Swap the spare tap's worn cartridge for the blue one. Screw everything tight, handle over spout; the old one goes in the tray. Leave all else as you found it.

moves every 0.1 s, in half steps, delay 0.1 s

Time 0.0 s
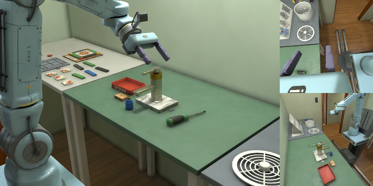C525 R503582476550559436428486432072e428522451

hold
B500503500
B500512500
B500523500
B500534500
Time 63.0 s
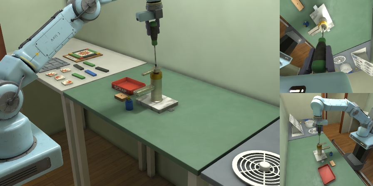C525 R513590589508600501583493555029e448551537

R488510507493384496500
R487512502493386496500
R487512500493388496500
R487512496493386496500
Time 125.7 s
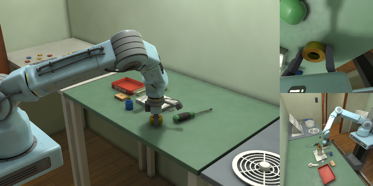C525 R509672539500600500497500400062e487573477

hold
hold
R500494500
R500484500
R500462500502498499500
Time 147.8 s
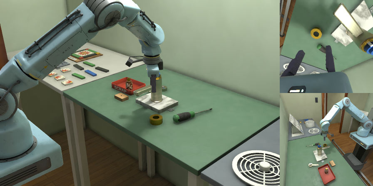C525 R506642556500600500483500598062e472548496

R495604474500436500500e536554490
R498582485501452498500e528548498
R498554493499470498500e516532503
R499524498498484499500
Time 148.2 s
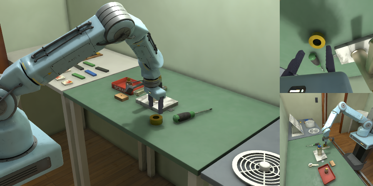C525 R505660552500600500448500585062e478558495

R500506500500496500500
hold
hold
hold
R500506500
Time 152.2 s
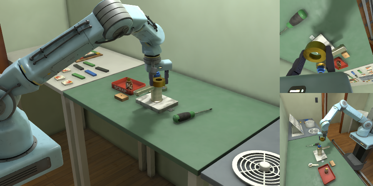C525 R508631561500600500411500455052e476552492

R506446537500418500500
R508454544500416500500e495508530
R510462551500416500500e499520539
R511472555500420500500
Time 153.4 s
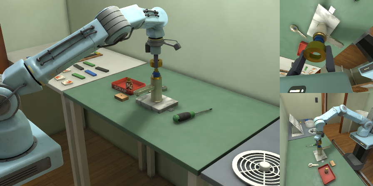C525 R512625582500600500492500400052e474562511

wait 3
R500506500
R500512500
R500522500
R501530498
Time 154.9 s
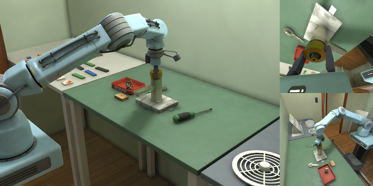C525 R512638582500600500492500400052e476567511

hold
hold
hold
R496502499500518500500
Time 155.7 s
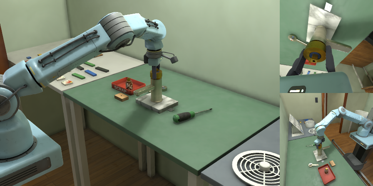C525 R509638583500600500455500411052e473562514

R483504516498608501500e442460556
R488504519498608501500e454480549
R492504521498604499500
R498504522498606501500
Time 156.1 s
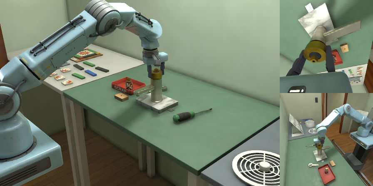C525 R506638586501600500405501470052e463557524

R501504523499610502500
R506504521499610502500
R511504520499608502500
R516504517499608502500
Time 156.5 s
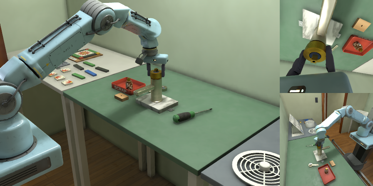C525 R507638592501600500413501549052e459560532

R519504514499612502500
R522504509499610502500
R524504503499608502500
R523504499500608500500
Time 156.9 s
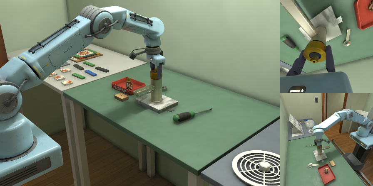C525 R511638595500600499479501598052e458566537

R525504495500610500500
R522504488500610500500e510518501
R521504485500608500500e507510498
R516504480500610500500
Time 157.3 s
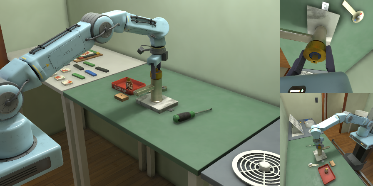C525 R516638594500600500558500582052e459571538

R513504477500608500500
R509504476500604500500
R504504474500604500500
R499504475500604500500
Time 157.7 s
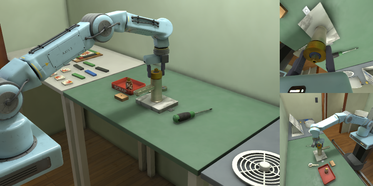C525 R519638589500600500600500503052e457568539

R495504475499602502500
R494504479499588502500
R494504486498564501500
R497504491499536502500
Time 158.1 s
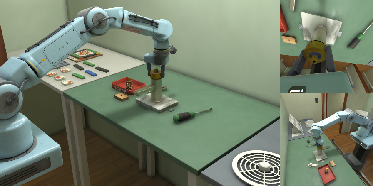C525 R518638585500600500584500446052e454564540

R499504496500514500500
hold
hold
R501504498500498500512
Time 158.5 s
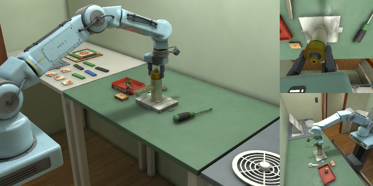C525 R517638585500600500578500437052e453563540

hold
hold
hold
hold
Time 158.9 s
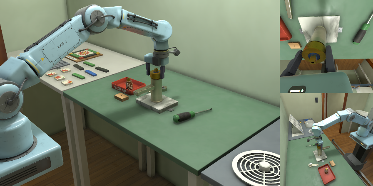C525 R518638584500600500578500437064e453563540

R502500499
R504500499500492500500
R509500505499470502500
R511500512500444500500
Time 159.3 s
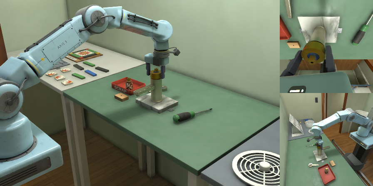C525 R518638585500600500584500446064e454565539

R511502518500420500500
R506500523500406500500
R500500527500400500500
R496500526500398500500
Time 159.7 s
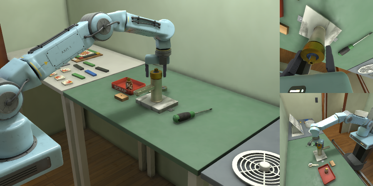C525 R520638590500600500598500520064e458571539

R490500526500396500500
R484500525500392500500
R479500521500392500500
R476500516500388500500
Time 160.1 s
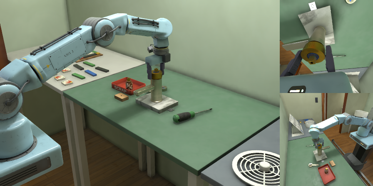C525 R517638595500600499561501579064e459573540

R472500510500388500500
R469500505500386500500e500470485
R471500498500388500500e504466480
R473498492500390500500
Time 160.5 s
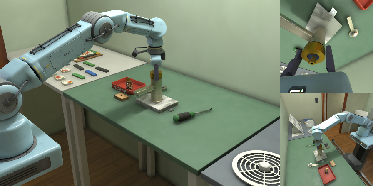C525 R511638596500600499479501598064e458567537

R472498488500388500500
R477500481500390500500
R482500476500390500500
R487498473500390500500
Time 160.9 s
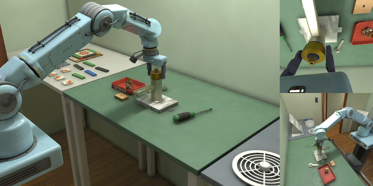C525 R506638592501600499412501548064e459559531

R494500471499390502500
R500500471499390502500
R504500472500392500500
R509498476502396501500
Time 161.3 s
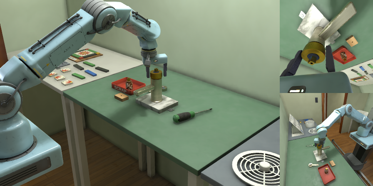C525 R505638586500600499406500467064e463556524

R515498479502406501500
R517502486500422500500
R514502494500444500500e517514486
R510500501500470500500
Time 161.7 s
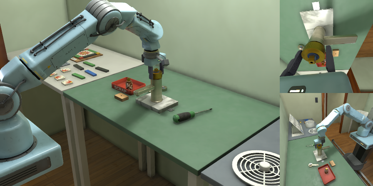C525 R508638583500600500441500419064e467557519

R506500502500492500460
R501500502500500500460
R500500500500500500460
R500500500500500500460
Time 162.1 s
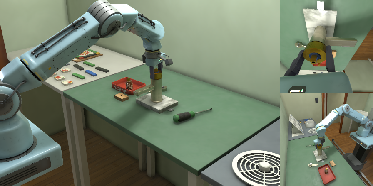C525 R509638583500600500445500417052e468558519

R500500500500500500490
R500500500500502500490
R498500499500508500490
R495500503500526500500
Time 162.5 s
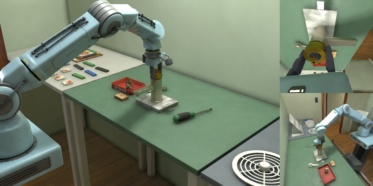C525 R509638583500600500443500418052e467558519

R491500508500550500500
R490500514500576500500
R489500517500592500500
R492500521500600500500
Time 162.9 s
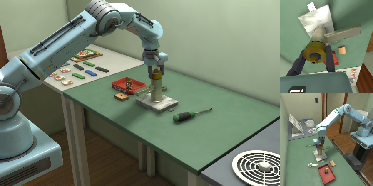C525 R506638586500600500409500458052e464557523

R496500522500606500500
R501500523498610499500
R506500523498608499500
R513502520500612500500e490524528
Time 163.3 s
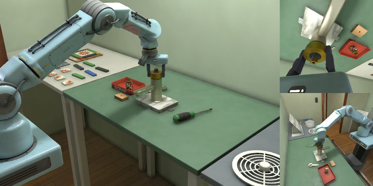C525 R506638591500600499408500538052e460559530

R518502518500614500500e494528525
R521502515500616500500e496530526
R524502509500616500500
R526502504498614499500
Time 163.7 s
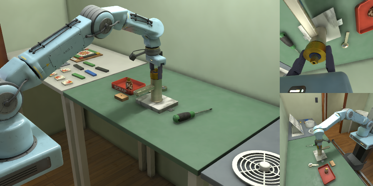C525 R510638595500600500471500596052e458565536

R528502498498618499500
R526502491500614500500
R525502487499612502500
R520502483499610502500
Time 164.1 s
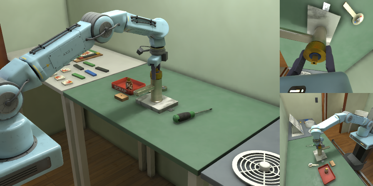C525 R516638594500600500554500584052e458570539

R517502478498610501500
R511502476498604501500
R507502475498606501500
R504502474498604501500
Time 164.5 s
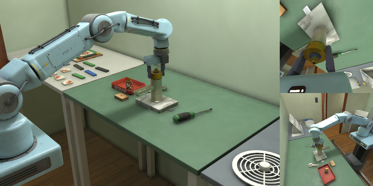C525 R519638590500600500599500517052e457569539

R497502474499602502500
R495502475499600502500
R493502481499582502500
R494502486499556502500e492486500
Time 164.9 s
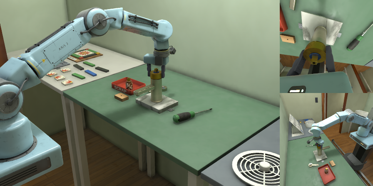C525 R518638585500600500585500448052e454565540

R496502493499528502500e499492496
R499502496499510502500
hold
hold
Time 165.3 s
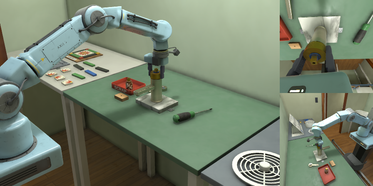C525 R517638585500600500578500437052e453564540

R501502498499498502512
hold
hold
hold
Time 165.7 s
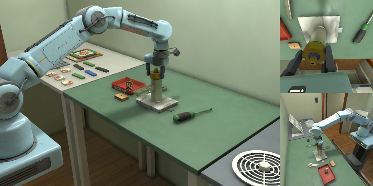C525 R518639584500600500578500437064e454564540

hold
R502500499500498500500
R506500500500484500500
R511500505500460500500
R511500512500434500500
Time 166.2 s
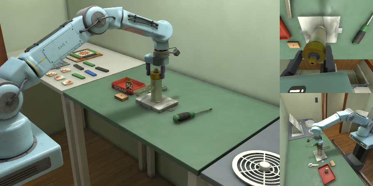C525 R518639584500600500583500445064e455565539

R508500521500412500500
R505500526500404500500
R500500527500398500500
R493500525502398501500
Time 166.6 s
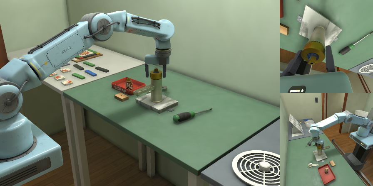C525 R520639590500600499598500518064e459572539

R486500525502394501500
R483500522500392500500
R480502519500392500500
R475500515500388500500
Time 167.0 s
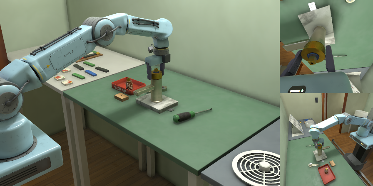C525 R517639594500600500562501579064e459573539

R472498508500390500500
R470500502500390500500
R470500495500388500500
R470498489500386500500
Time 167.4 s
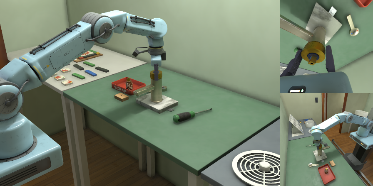C525 R510639595500600499470501595064e458566537

R475498484500390500500e508462467
R479500479500388500500
R484500476502390501500
R489498474502388501500
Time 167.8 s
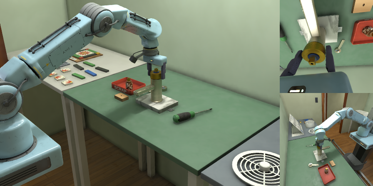C525 R506639592500600499414500551064e460559530

R496498470500388500500
R502500471500394500500
R507500475500396500500
R514500475500398500500
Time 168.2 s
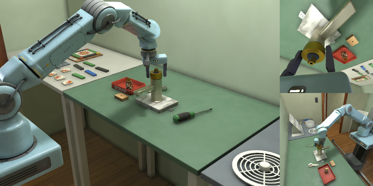C525 R505638586500600500405500469064e464556523

R514500481500410500500
R515500490502426501500
R513500498502456501500
R508502502500482500460
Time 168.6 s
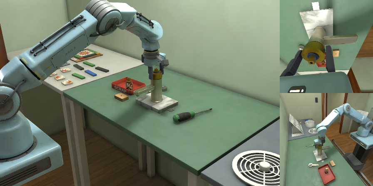C525 R508638583500600500441500419064e467557519

R503500503500496500460
R499500502500500500460
R500498500500500500490
R500498500500500500490
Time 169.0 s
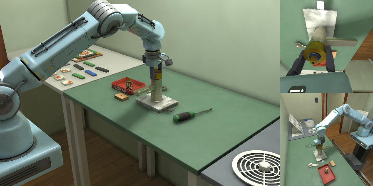C525 R509639583500600500444500417052e467558519

R500498500500500500490
R500498500500502500500
R498500501500516500500
R494500505500534500500
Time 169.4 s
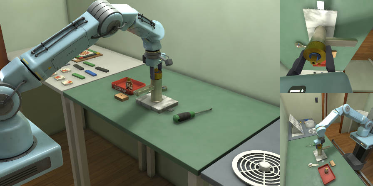C525 R509639583500600500443500418052e467558520

R491500510500560500500
R490500514500584500500e487498517
R490500518500596500500e487502523
R494500521500602500500
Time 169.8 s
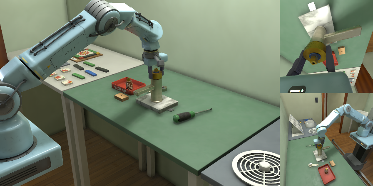C525 R507639586500600500410500456052e464557523

R498500522500608500500
R504500522499610502500
R508500521499612502500
R513500519499612502500
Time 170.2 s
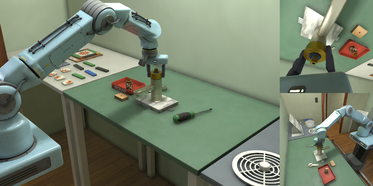C525 R506639591500600500411500545052e460559531

R518500518499618502500
R523500513499618502500
R525500507499616502500
R527500502500616500500
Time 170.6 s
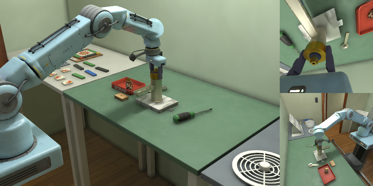C525 R510639595500600500469500595052e458566537

R526500495500614500500
R524500488500614500500
R523500486500610500500e508514500
R518502480499610502500
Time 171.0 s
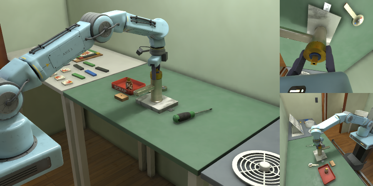C525 R516639594500600500561500579052e458571539

R515502477499608502500
R509502476499606502500
R506502475499606502500
R502502473498604501500
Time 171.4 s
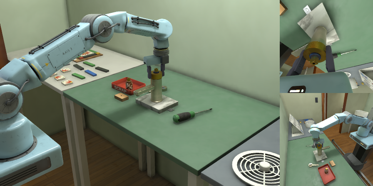C525 R519639590500600500598500520052e457569539

R497502474498604501500
R494502477499592502500
R492502483499570502500
R495500488499544502500
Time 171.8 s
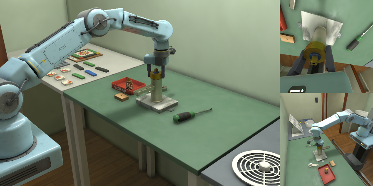C525 R518639585500600500586500449052e453565540

R498500493499520502500
hold
hold
R501500498499498502512
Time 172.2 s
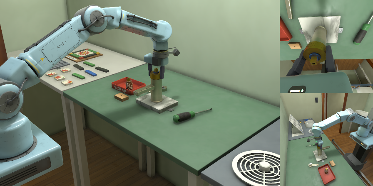C525 R517639585500600500578500437052e453564541

hold
hold
hold
hold
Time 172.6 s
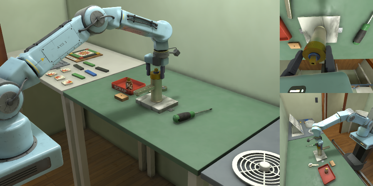C525 R518639584500600500578500438064e453564540

R501500498
R505500497500496500500
R508500502500474500500
R512502510500448500500
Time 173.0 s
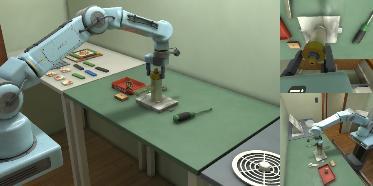C525 R518639584500600500583500444064e454565540

R509502517500424500500
R508500523500408500500
R503500526500400500500
R496500526500400500500
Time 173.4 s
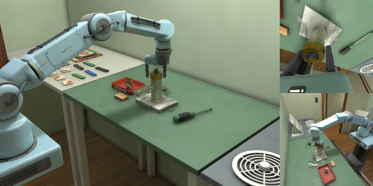C525 R520639589500600499600500507064e458571539

R490500526502398501500
R484500525502394501500
R481502521500392500500
R478500518500390500500
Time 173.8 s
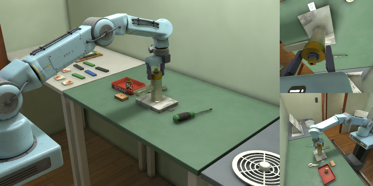C525 R517639594500600500564501577064e459574540

R473498513500388500500
R471498506500388500500
R469500499500386500500e501464482
R471500493500388500500
